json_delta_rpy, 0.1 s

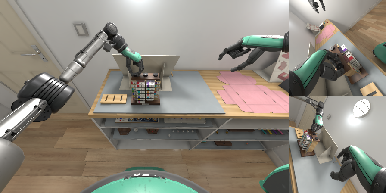R 474 -344 342, 28 22 -94, 72 60 35, 35, tips 15 12 124, 15 81 125, 7 44 74, -10 40 66, -21 39 60. L 571 54 227, 0 0 -100, 7 100 0, 15, tips 22 -31 124, 25 -64 126, 5 -60 124, -10 -43 56, -22 -42 51. Base. Head 0 45. Camera 100 1 543, 68 0 -74, 0 -100 0

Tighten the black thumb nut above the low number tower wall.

{"left": {"position": {"x": -0.2, "y": 0.7, "z": -0.1}, "rotation": {"roll": 0.1, "pitch": 0.1, "yaw": -0.5}, "grip": 0.01, "thumb": {"thumb_x": -2.0, "thumb_y": 0.4, "thumb_z": -0.3}}}
